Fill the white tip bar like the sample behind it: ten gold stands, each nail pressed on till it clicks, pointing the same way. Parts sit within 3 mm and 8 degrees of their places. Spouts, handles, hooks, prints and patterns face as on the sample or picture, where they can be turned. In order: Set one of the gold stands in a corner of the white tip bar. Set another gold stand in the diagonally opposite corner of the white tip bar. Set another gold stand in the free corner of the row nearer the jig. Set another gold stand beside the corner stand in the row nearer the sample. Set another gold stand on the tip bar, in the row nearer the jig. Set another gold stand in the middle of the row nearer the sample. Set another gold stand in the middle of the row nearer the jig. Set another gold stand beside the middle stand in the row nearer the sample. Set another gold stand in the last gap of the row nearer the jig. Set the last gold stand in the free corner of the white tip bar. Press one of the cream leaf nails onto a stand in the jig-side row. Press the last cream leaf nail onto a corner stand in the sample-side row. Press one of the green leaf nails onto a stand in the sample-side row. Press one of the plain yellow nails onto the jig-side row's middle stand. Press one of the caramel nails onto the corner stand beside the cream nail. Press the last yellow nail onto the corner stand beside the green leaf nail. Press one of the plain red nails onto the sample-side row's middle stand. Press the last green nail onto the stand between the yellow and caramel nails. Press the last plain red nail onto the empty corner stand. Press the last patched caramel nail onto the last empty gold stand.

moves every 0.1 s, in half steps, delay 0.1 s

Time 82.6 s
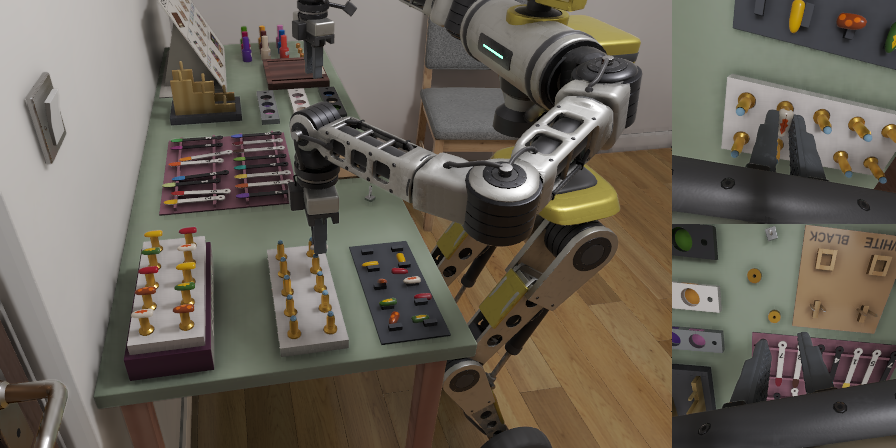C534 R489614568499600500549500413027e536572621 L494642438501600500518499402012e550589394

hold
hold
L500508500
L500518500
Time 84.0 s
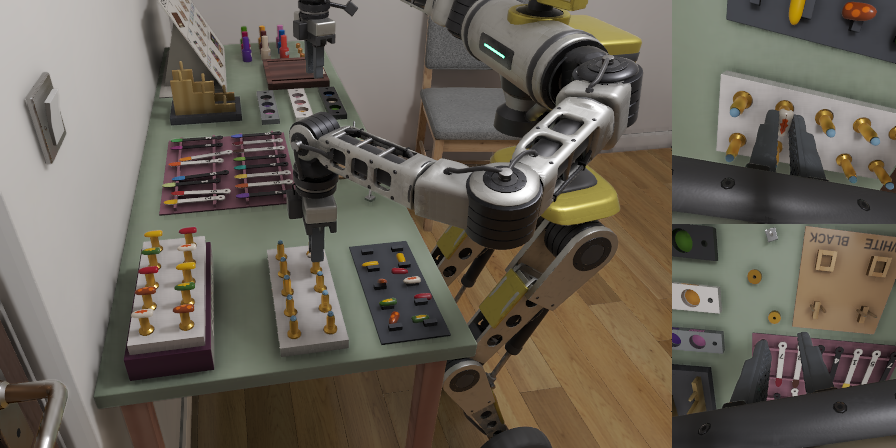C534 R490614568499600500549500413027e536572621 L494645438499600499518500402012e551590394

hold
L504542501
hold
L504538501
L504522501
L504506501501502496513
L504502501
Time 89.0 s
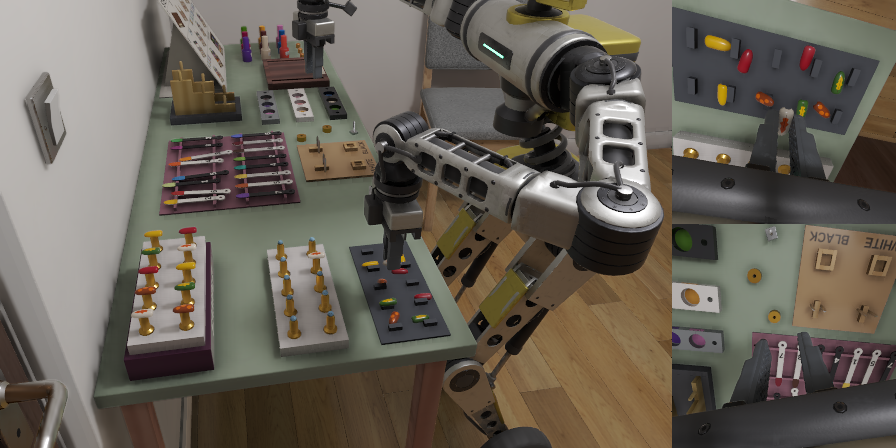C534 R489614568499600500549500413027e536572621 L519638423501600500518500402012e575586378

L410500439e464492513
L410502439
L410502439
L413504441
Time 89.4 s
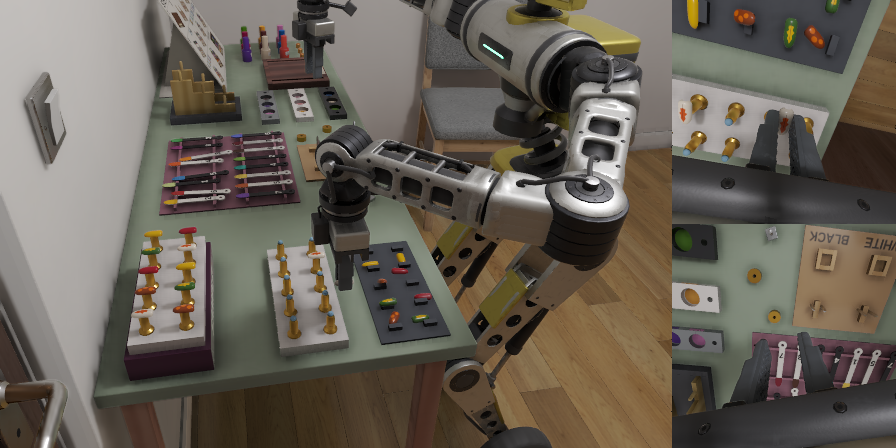C534 R489614568499600500549500413027e536572621 L502638412501600500518500402012e569585381

L419508446
L439516459
L461522474
L484516488
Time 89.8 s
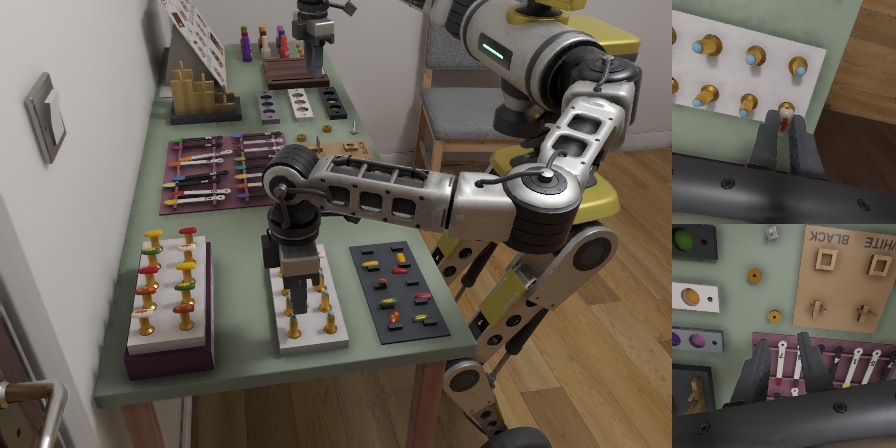C534 R489614568499600500549500413027e536572621 L487641401501600500518500402012e557587387

hold
L500502500
hold
L500502500
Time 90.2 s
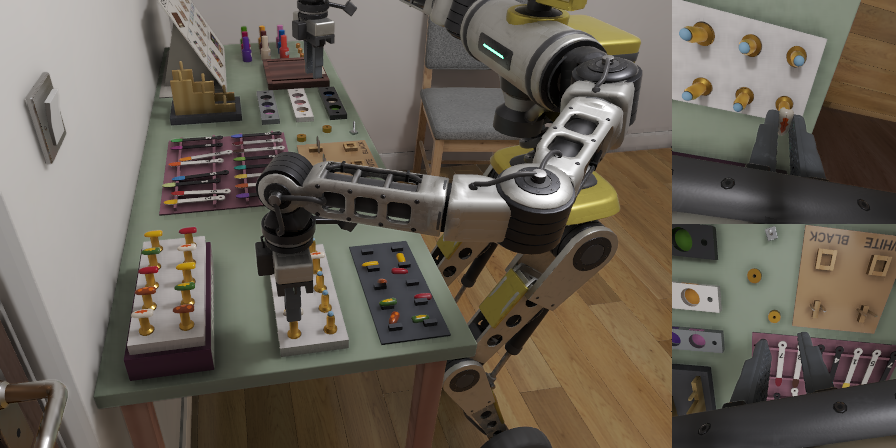C534 R489614568499600500549500413027e536572621 L486642401500600499518499402012e557587388

L500508500
L500516500
L500520500
L500520500
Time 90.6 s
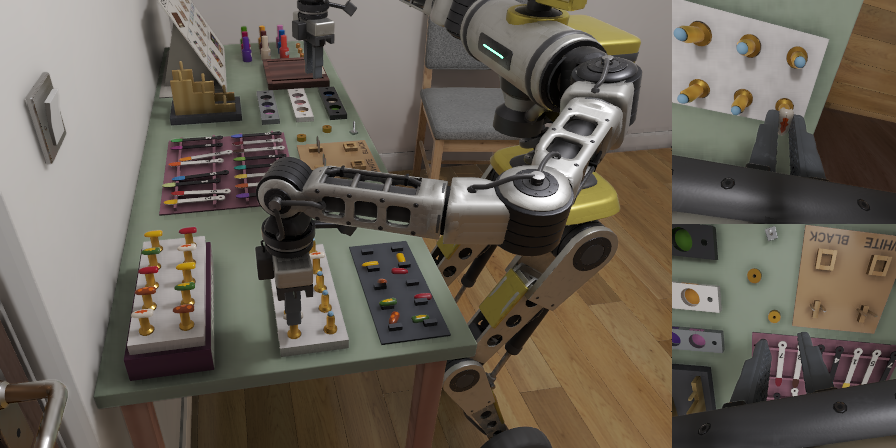C534 R489614568499600500549500413027e536572621 L486644401500600499518499402012e557588388

L500522498
L500530498
L502538498
L502544498
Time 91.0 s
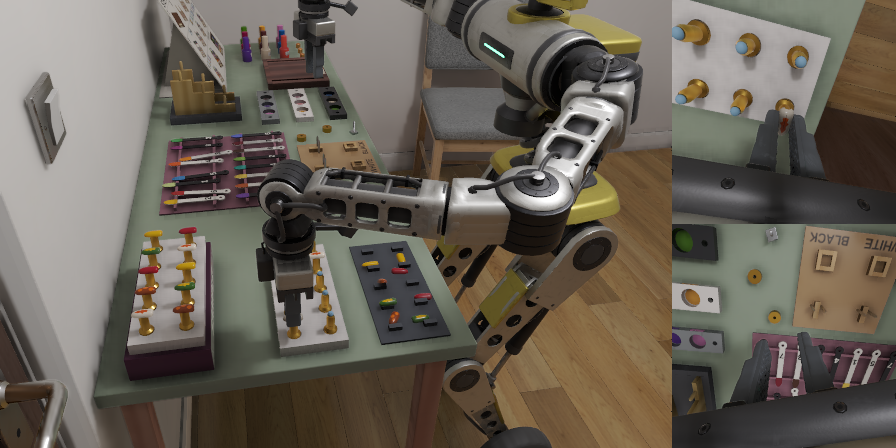C534 R490614568499600500549500413027e536572621 L486644401499600499518499402012e557588388

L502544498
R496500497500500498500
hold
hold
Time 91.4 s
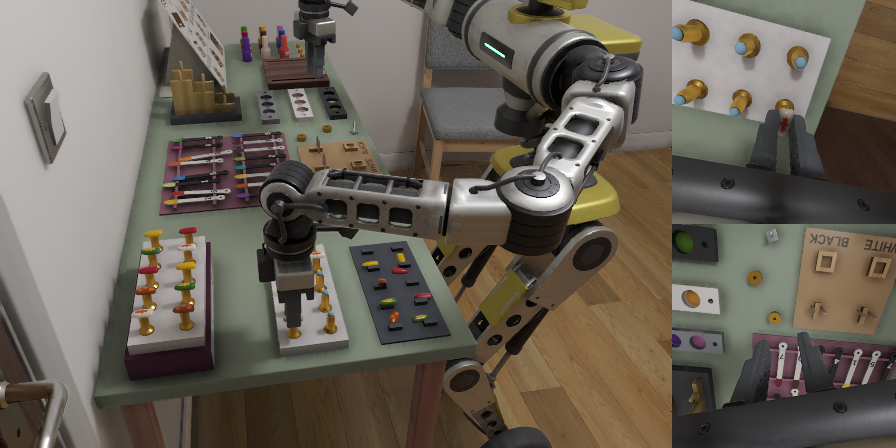C534 R490614568500600500549500413027e536572621 L486645401499600499518499402012e557589388

L500524498
L500506498500502498512
L500504500
L500498500500500500500
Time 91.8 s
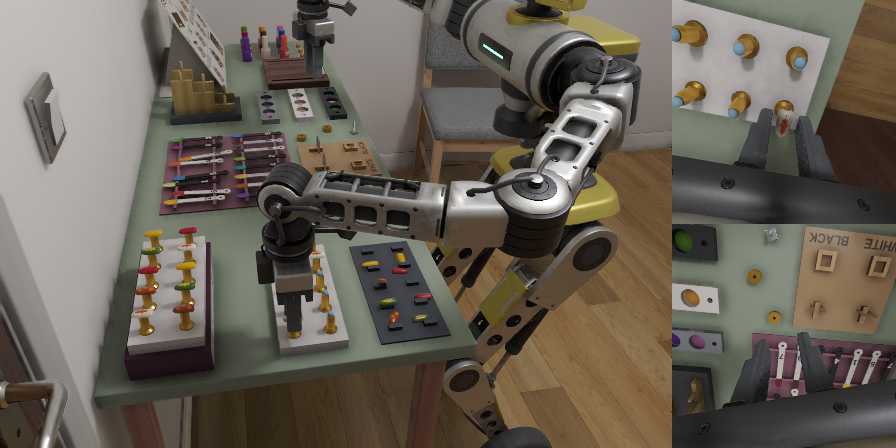C534 R489614568500600500549500413027e536572621 L486645401500600499517499402024e557589388

hold
L500494500
L509482505
R500502500 L523468511500498500503e518480484
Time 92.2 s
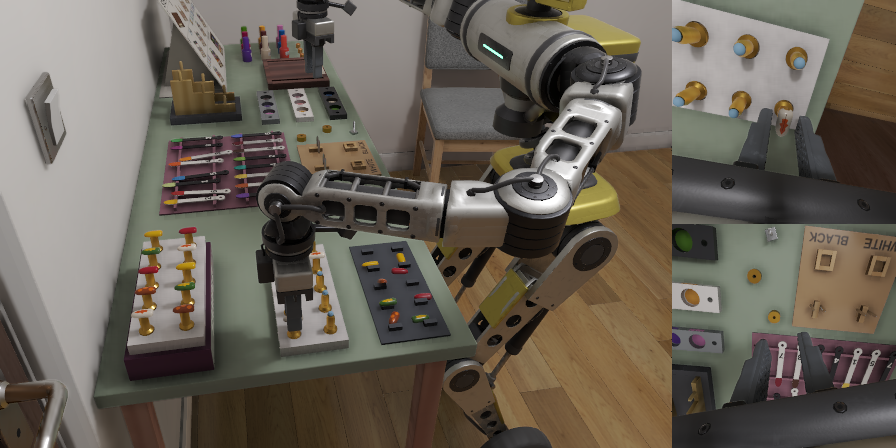C534 R489614568500600500549500413027e536572621 L487644401500600499518499402024e558588387

L547470523500494500500
L570480534500494500500
L583490542500494500500
L585498542502492500500
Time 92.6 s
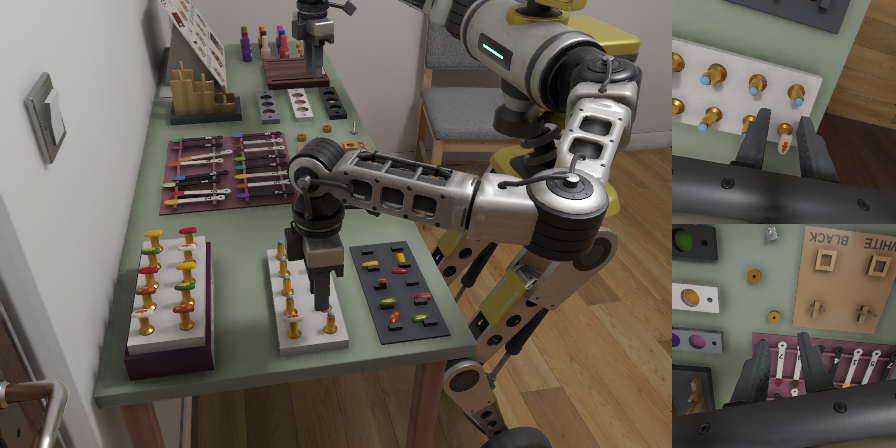C534 R489614568500600500549500413027e536572621 L500639408500600499522499402027e567586381

L585502542502492498500
L585506542500494498500
L577520539500496498500
L564536533502496498500
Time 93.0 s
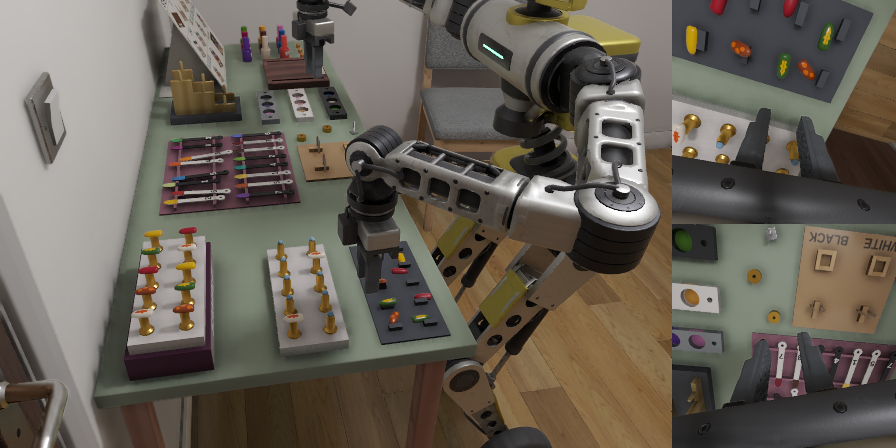C534 R489614568500600500549500413027e536572621 L516639416500600499526499403027e576586378

L538540520
L517536508
L506522503e500498500
Le498492500
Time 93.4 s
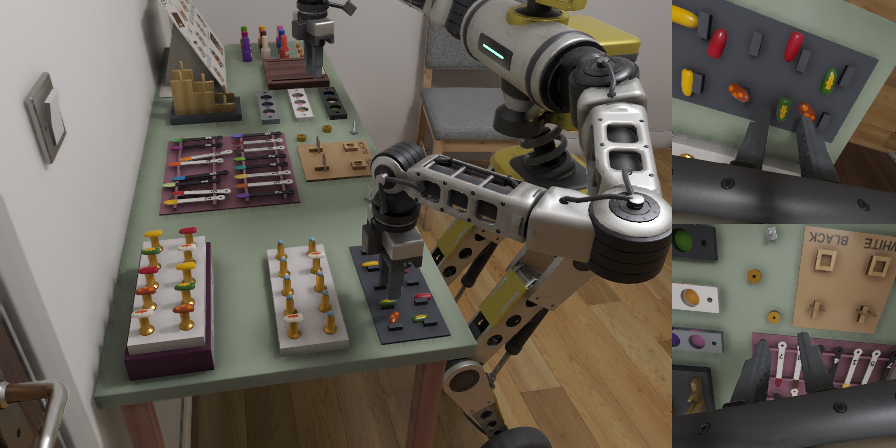C534 R489614568500600500549500413027e536572621 L523647419500600500527500404027e581588377

hold
hold
hold
hold
L500512500
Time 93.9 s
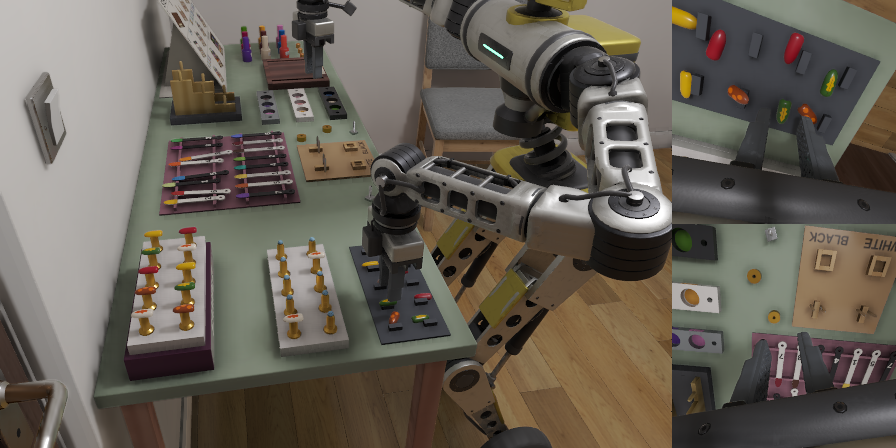C534 R489614568500600500549500413027e536572621 L523647419500600500527500404027e581587377

L500524500
L502528500
L502522500
L500514502
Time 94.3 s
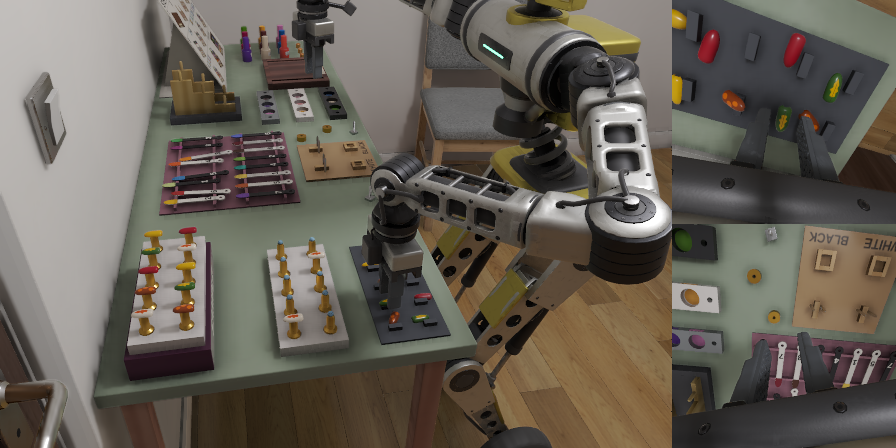C534 R489614568500600500549500413027e536572621 L524652419501600500527500404027e581589377

hold
L500502500
L500500500500502500473
L500500500
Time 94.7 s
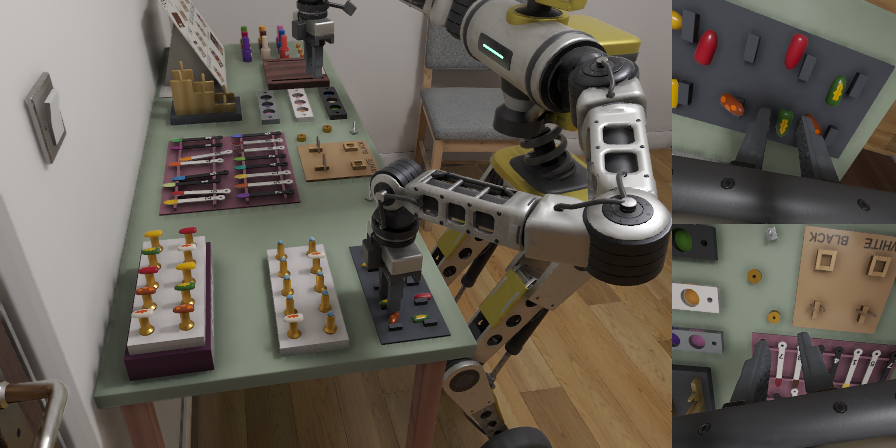C534 R489614568500600500549500413027e536572621 L523653420501600500527500404013e581589377

hold
hold
L500496500
L496474501
L490450503
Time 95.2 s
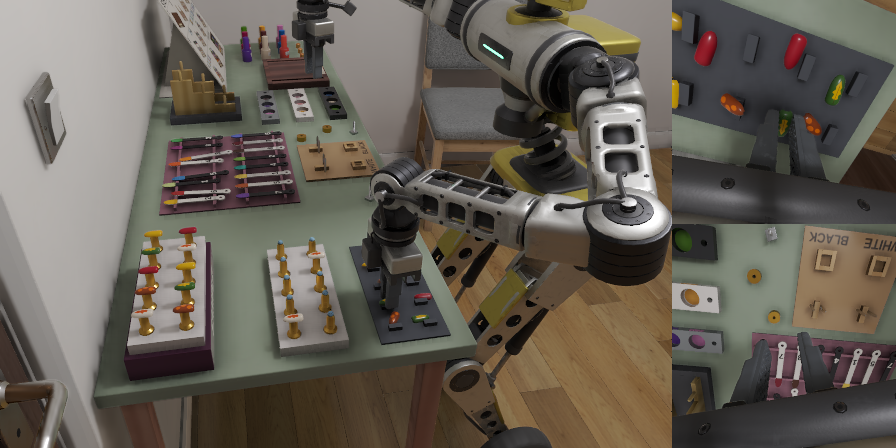C534 R489614568500600500549500413027e536572621 L523652420501600500526500404012e581589377

L470436512500504500500
L445434520500506500500
L421454529498506500500
L408480535500506500500
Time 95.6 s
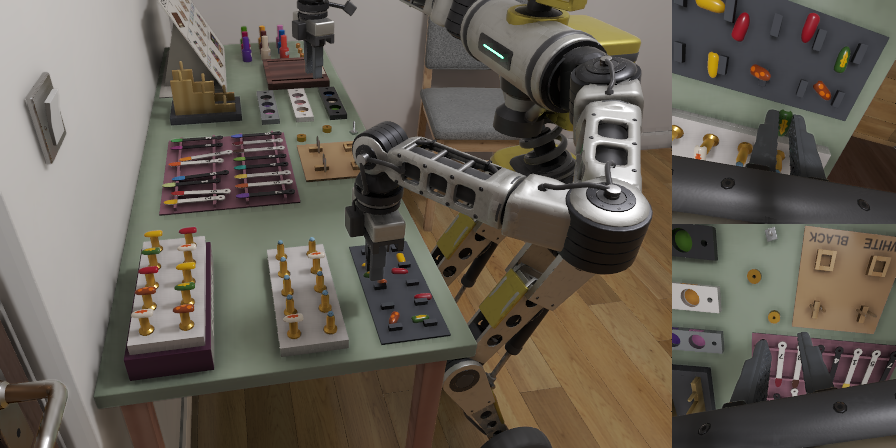C534 R489614568500600500549500413027e536572621 L515639423500600500524500403012e574587379

L402496538500506500500
L400500538500506502500
L404504537500506502500
L411510532500504502500
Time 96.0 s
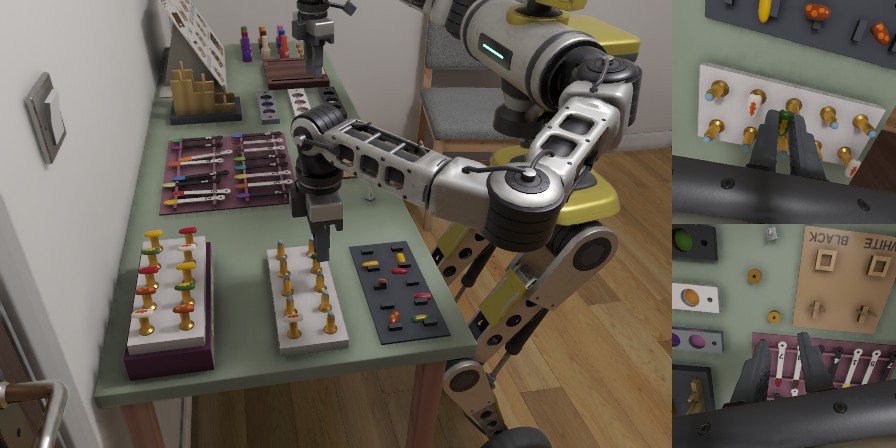C534 R489614568500600500549500413027e536572621 L491638432501600500519500402012e551588393

L432516523e453500548
L458522514e471502532
L481516505e488504514
Le495500503
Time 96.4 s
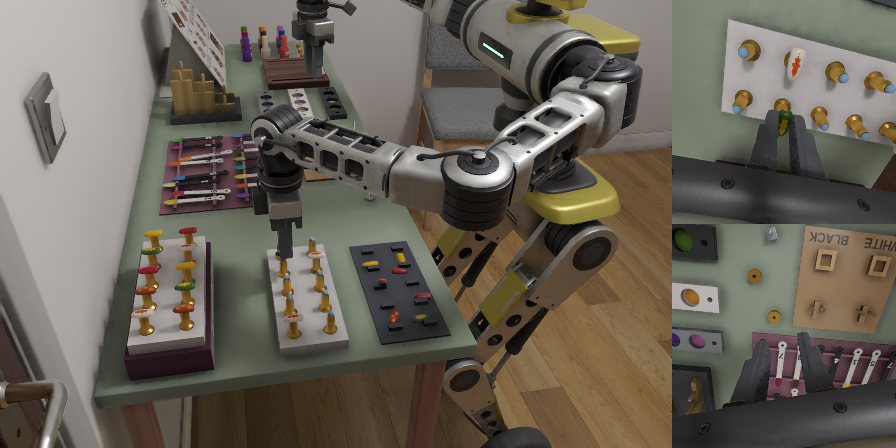C534 R489614568500600500549500413027e536572621 L481641435501600500518500402012e543588400

hold
L500500500
L500502500
L500508500
L500514500
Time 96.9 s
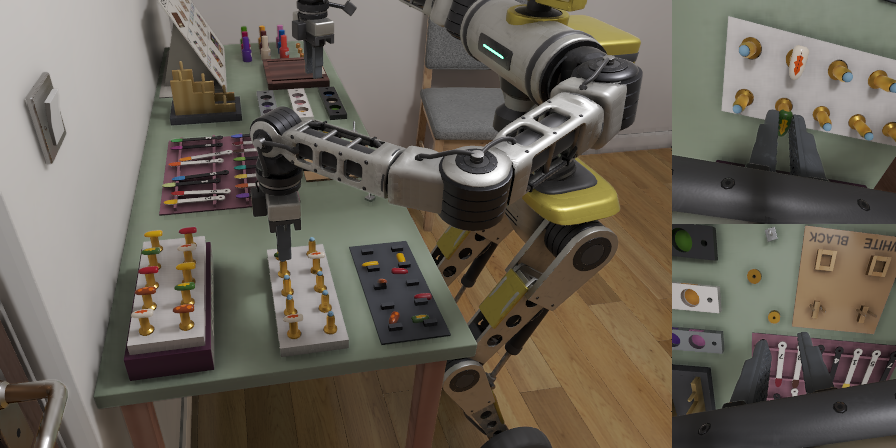C534 R489614568500600500549500413027e536572621 L481642435500600500518500402012e543588400

L500518500
L500520500
L500522500
L502528498
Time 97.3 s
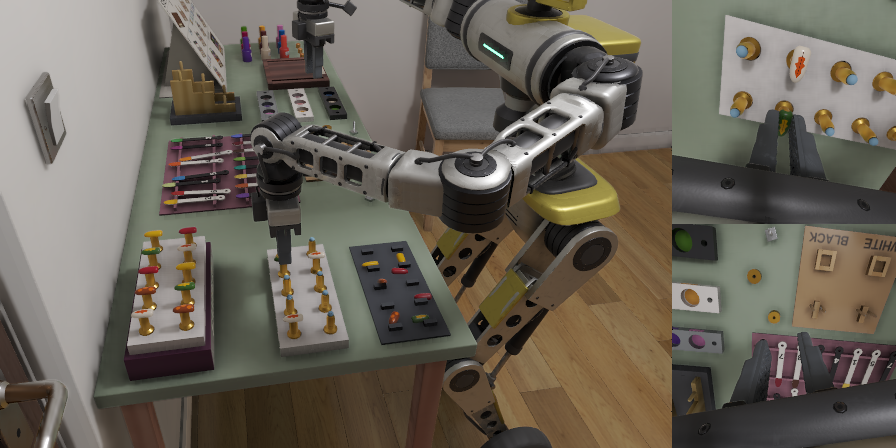C534 R489614568500600500549500413027e536572621 L481644435500600500518500402012e544589400

L502536498
L502542498
hold
hold
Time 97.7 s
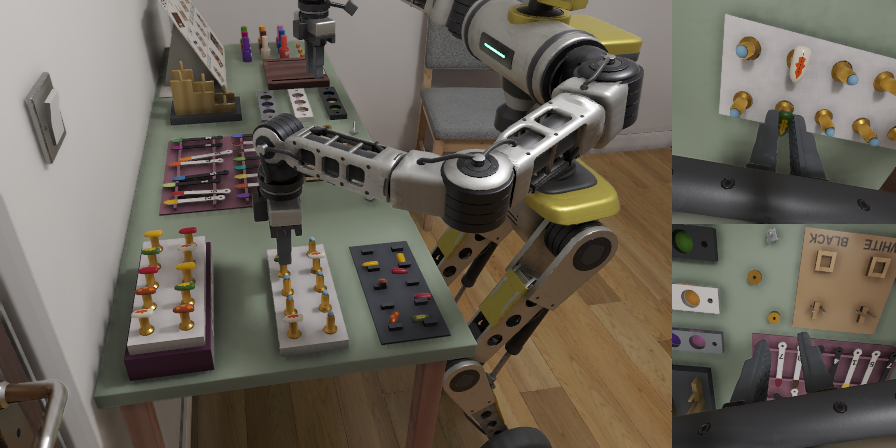C534 R490614568500600500549500413027e536572621 L481644435499600500518500402012e544590400

L502522500
L502506500501500496513
L500502500
L502492500500504500500
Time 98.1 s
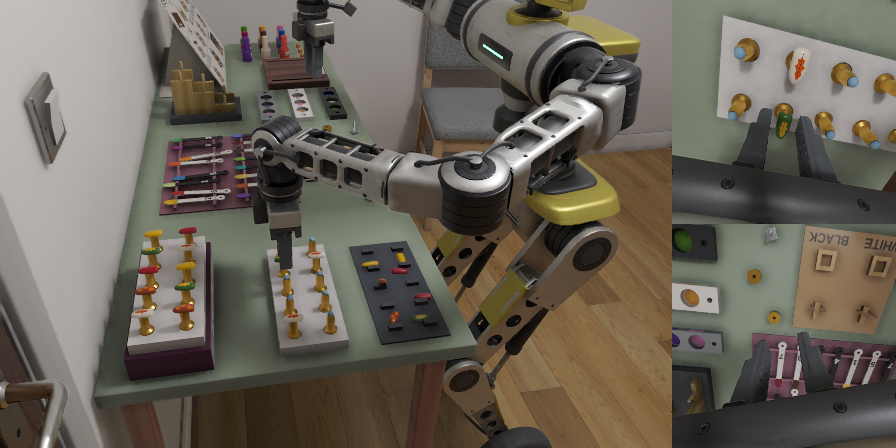C534 R489615568500600500549500413027e536572621 L481645435501600500518500402025e544590400

L518480505500516502500
L533474509500530500500
L552476516500548500500
L566486520500564500500
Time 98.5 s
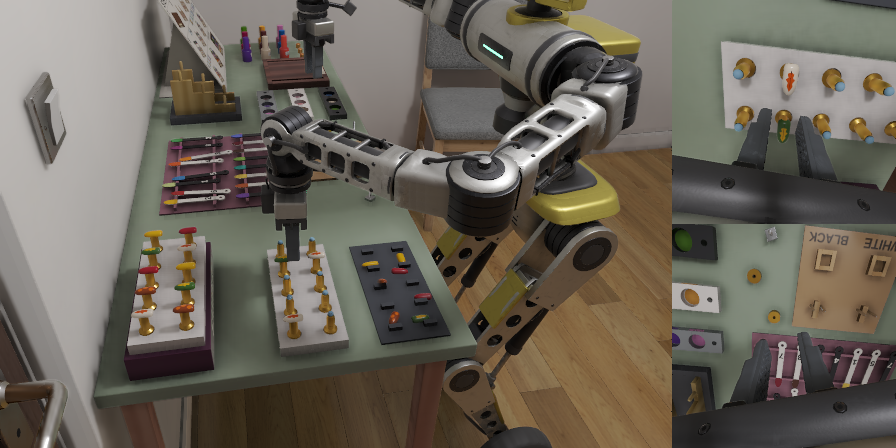C534 R489614568500600500549500413027e536572621 L486641437500600500502500400025e545589398

L572496520500570498500
L570500520500570498500e528494474
L566500520500570498500e523492479
L564500519500572500500e523498481
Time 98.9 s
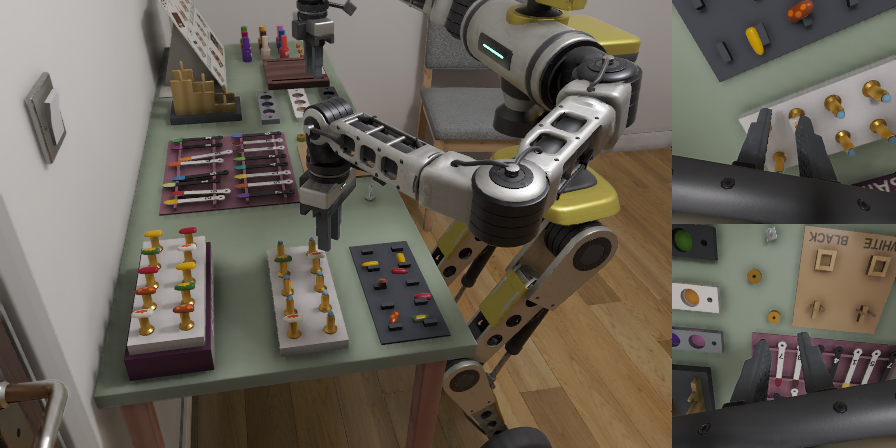C534 R489614568500600500549500413027e536572621 L502639442500600499446499416025e553587391

L566502520500572498500e523498481
L568500520500570498500
L572500520500570498500
L576506523500568498500
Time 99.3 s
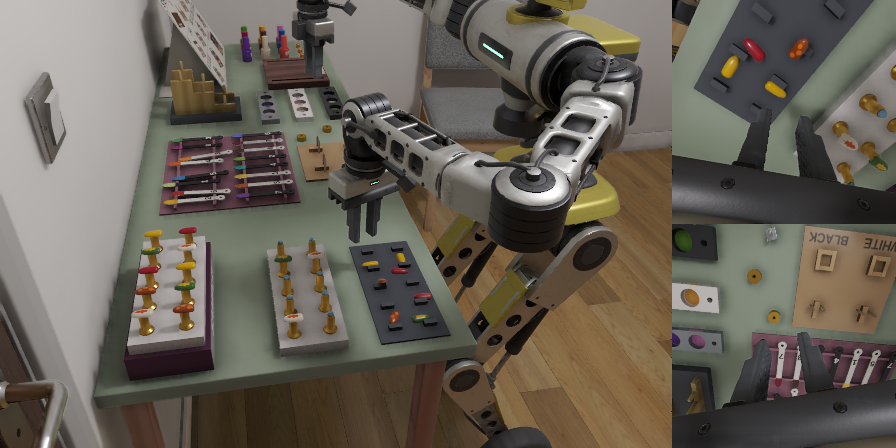C534 R489614568500600500549500413027e536572621 L515639446500600499414500449025e557587388

L574522521502556500500
L566538520502538500500
L543544512500520498500
L517538507
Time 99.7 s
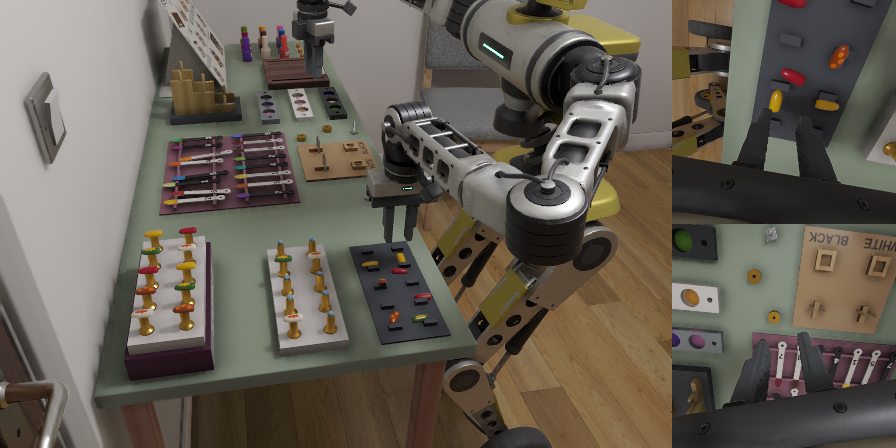C534 R489614568500600500549500413027e536572621 L531646450500600500401500485025e562591385

L506524503
hold
hold
hold
L498512500
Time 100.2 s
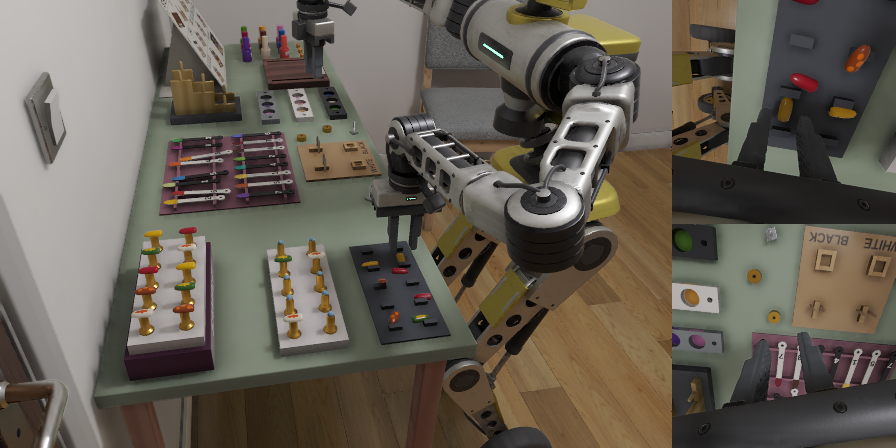C534 R489614568500600500549500413027e536572621 L531649451501600500401500485025e562592386

L498524500
L500528500
L500524500
L500516500
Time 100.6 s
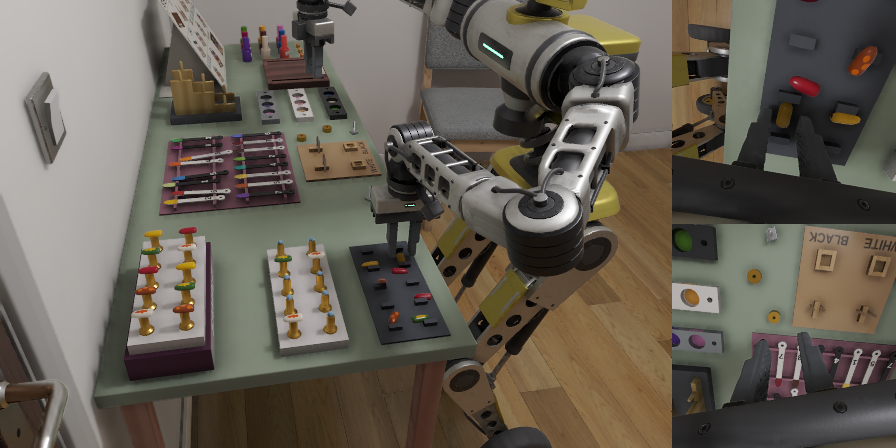C534 R489614568500600500549500413027e536572621 L531653450501600500401501485025e562594386

L500508500500500500475
L500502500
hold
hold
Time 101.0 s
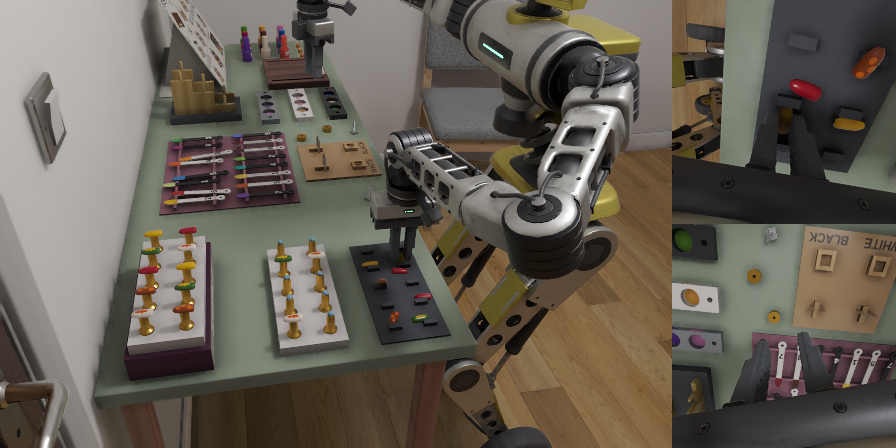C534 R489614568500600500549500413027e536572621 L531655450500600500401500485012e562595386

L500496500500502500500
L498474498500516500500
L493450495500534500500
L483434490500554500500
L472432482500568500500
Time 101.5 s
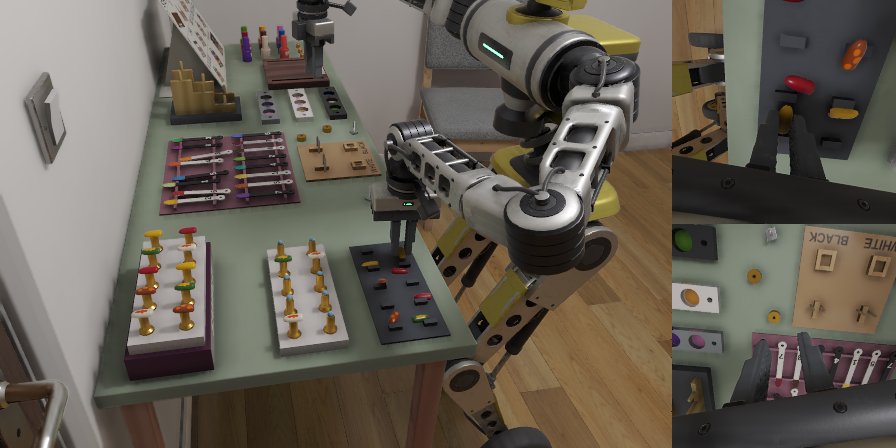C534 R489614568500600500549500413027e536572621 L531650450500600500400500497012e562592386

L458446472500574500500e499462494
L447466464500576500500e501470494
L441484459500578500500e498482500
L439496459500578500500e496490501
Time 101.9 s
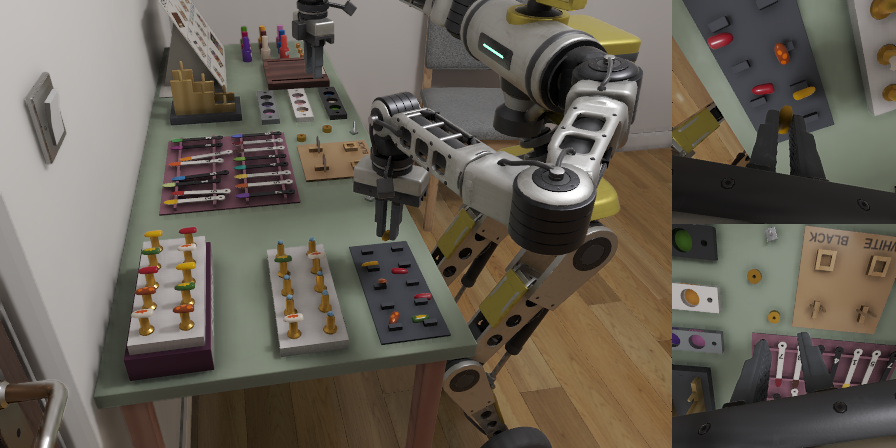C534 R489614568500600500549500413027e536572621 L521638443500600500416501554012e562584384

L437500457500578500500
L434500454500576502500
L428504451500574502500
L428508451500566502500
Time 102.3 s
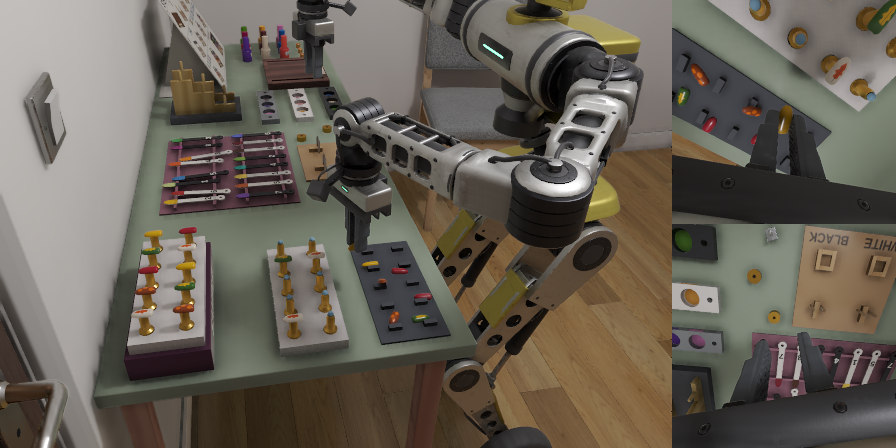C534 R489614568500600500549500413027e536572621 L507638434501600500458500591012e559583386

L445516464500540500500
L465520477500516500500
L483514490
L495506495
